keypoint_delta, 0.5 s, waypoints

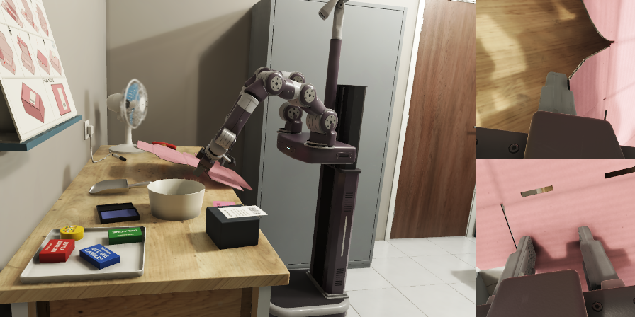R -85 404 1849, -31 92 -24, -92 -35 -19, 50. L -144 371 1466, -49 73 48, 21 -43 88, 0. Base. Camera 1281, 1 20 98, 100 -6 0

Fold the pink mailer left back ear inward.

R495501499517503504507507501 L500436565509527465522527464 B500500500
